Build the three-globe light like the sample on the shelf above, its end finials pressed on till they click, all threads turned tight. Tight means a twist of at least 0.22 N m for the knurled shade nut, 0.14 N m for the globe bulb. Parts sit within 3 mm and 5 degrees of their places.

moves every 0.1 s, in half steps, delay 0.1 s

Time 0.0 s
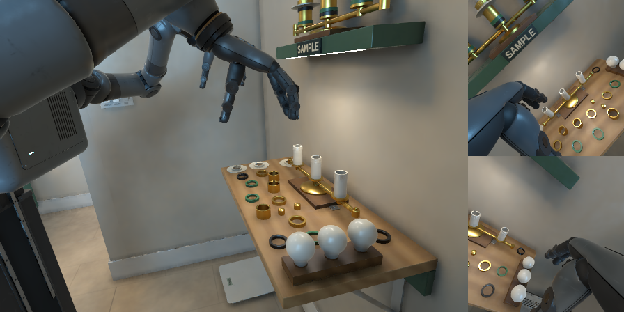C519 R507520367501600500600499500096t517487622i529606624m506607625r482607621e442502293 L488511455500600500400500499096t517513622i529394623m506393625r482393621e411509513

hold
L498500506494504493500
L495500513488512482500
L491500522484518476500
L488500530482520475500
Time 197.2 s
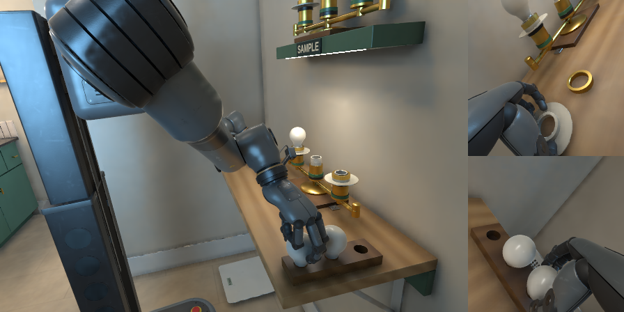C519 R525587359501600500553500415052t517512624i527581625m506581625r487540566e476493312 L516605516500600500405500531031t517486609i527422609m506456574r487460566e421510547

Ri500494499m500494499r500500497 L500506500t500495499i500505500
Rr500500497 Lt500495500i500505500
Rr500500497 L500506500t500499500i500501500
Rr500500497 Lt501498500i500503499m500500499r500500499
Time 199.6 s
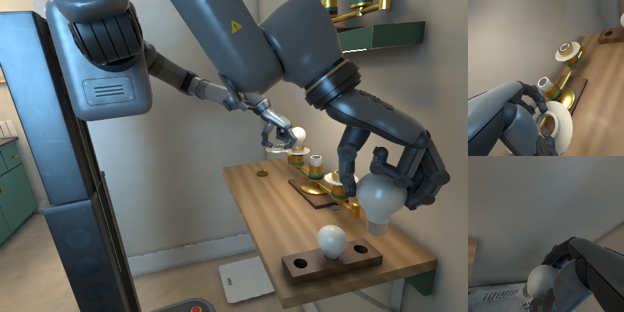C519 R544537330501600500593499462051t517513624i527581624m506581624r487542557e456427328 L533568458495600502405494531024t517481608i526428609m506455564r487458557e454514531

R536476595502472501500e510520482 L575490445500500500500
R535498599502472501500e525540467 L579494461
R532508600500470500500 L576500480500500500500
R529518603498470499500 L562502498500500500500
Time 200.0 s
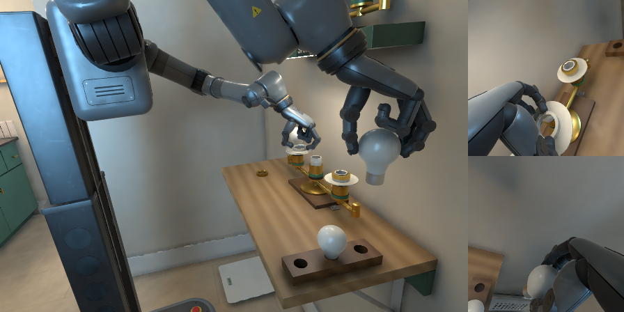C519 R552533350500600500599500484051t517513624i527581624m506581624r487542557e461434323 L549567447493600502405493531024t517481608i526428609m506455564r487458557e467512517

R525524606500472500500 L544504508
R522524598501474498500 L523502507
R519526588501474498500e540664445 L507500503500500500500
R518530588503474499500e542680468
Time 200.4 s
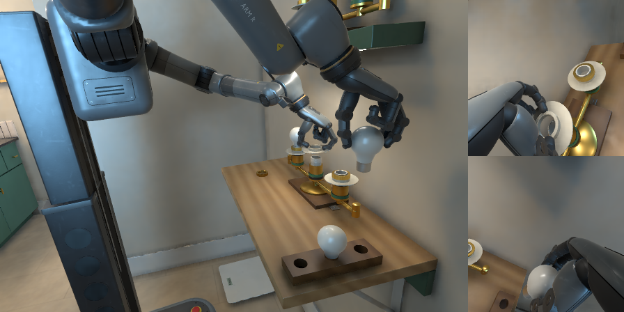C519 R557537370500600500600500503051t517513624i527581624m506581624r487542557e470452315 L557568447493600502405492531024t517481608i526428609m506455564r487458557e470511514

R517534600503472499500
R516540606500470500500
R515540608500470500500
R513538599501470498500
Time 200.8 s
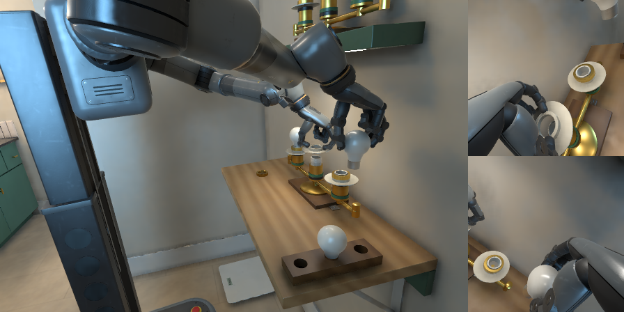C519 R562545390500600500597500524051t517513624i527581624m506581624r487542557e481487314 L557568447493600503405492531024t517481608i526428609m506455564r487458557e470510513

R509536586501470498500
R507528566501472498500
R504520547503472499500
R504512528503480499500
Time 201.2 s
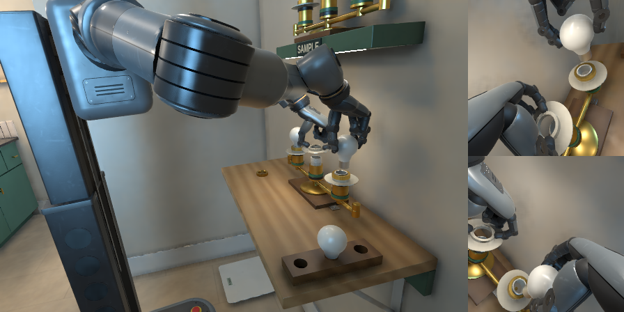C519 R565553410500600500588500548051t517513624i527581624m506581624r487542557e491502325 L557568447493600502405492531024t517481608i526428609m506455564r487458557e470510514

R500504511
hold
R499498497500500500500 L498498499
hold
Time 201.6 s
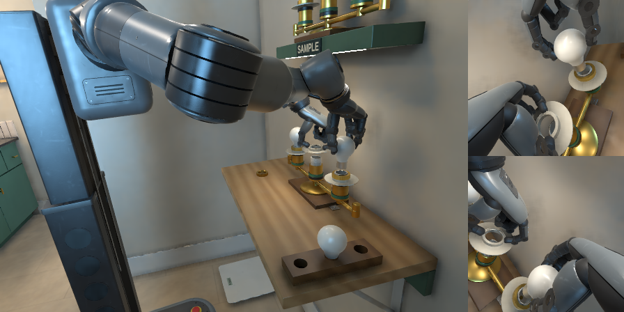C519 R565554413501600500585499553051t517513624i527581624m506581624r487542557e492502326 L557568447492600502405492531024t517481608i526428609m506455564r487458557e470511514

L500500500
L500512500
L501530498
L502534496
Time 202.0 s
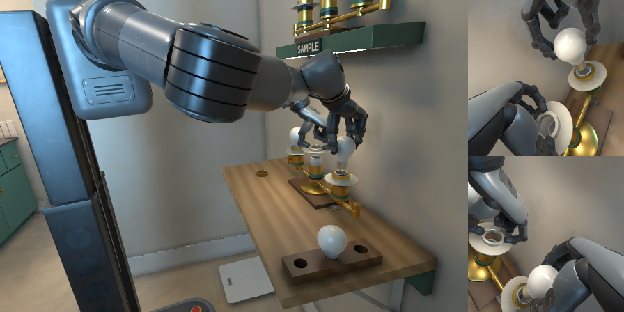C519 R565554413501600500585499553051t517513624i527581624m506581624r487542557e492502326 L557570447492600502405492531024t517481608i526428609m506455564r487458557e469512513

L499524497
L500524500
L500528500
R499500502 L499524502
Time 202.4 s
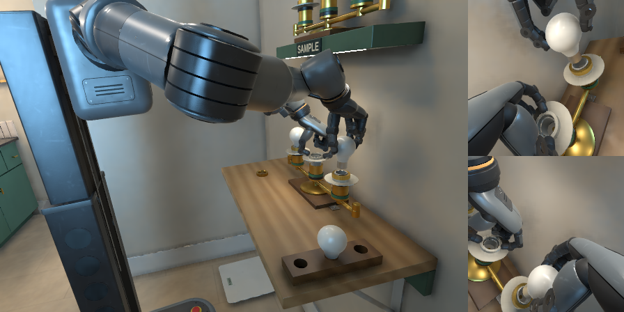C519 R565554413501600500585499553051t517513624i527581624m506581624r487542557e492502326 L557576447492600503405492531024t517481608i526428609m506455564r487458557e469514511

L498516499
L500510500
hold
hold
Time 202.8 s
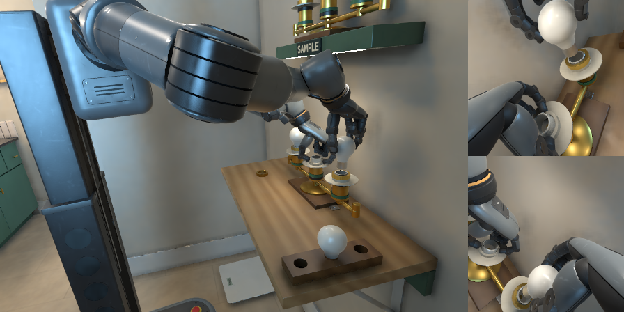C519 R565554413501600500585499553051t517513624i527581624m506581624r487542557e492502326 L557580447492600502405492531024t517481608i526427609m506455564r487458557e469515510

hold
L500496500t501496499i500504499r500499500
Rt502511499r500501499 L497490501t500499500i500501500r500499500
L494472500501498498500t500501500i500499500r500501500
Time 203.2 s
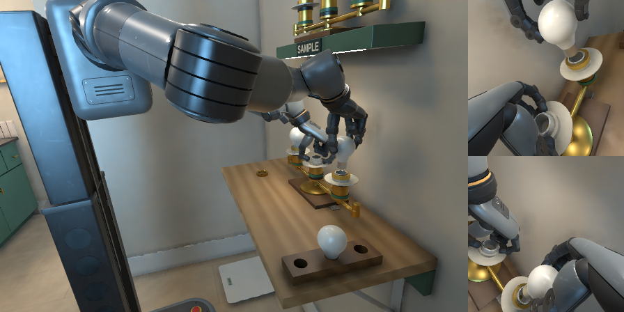C519 R565554413501600500585499553051t517513624i527581624m506581624r487542557e492502326 L557579447492600502405492531024t517481608i526427609m506455564r486457557e469515510

L484454502t500502500i500498500r500501500e498484525
L462444512498498499500t500503500i500497500m500500501
L441442527498496499500t500508505i501492505m500501505r500501505
L431450547500494500500t500508507i501491507m500502507
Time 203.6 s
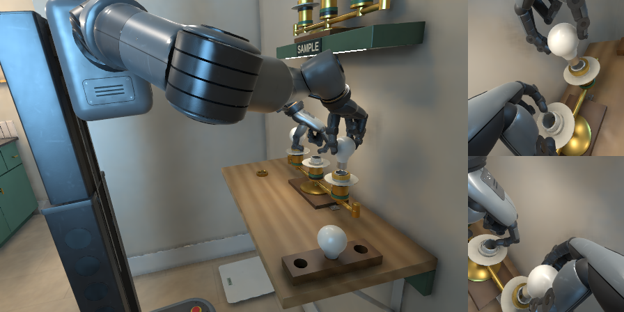C519 R565554413501600500585499553051t518513624i527581624m506580624r486543556e492502326 L552569449494600502405493529027t517483608i527425609m506455564r487458557e467513516

L428460563500494500500m500501508r500501505
L432468576498496499500m500500506r500501506
L436478582498496499500
L439486585500496500500m500500502e422472567
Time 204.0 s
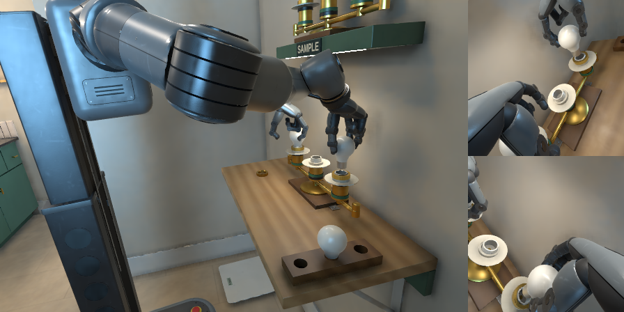C519 R565554413501600500585499553051t518513624i527581624m506580624r486543556e492502326 L537560464496600501403496525038t517491615i527417616m506456573r487460564e454511532

L440490588500494500500
Rt500511499i500495500 L443494589498494499500m500500501
L445496590498496499500
L446500592500496500500
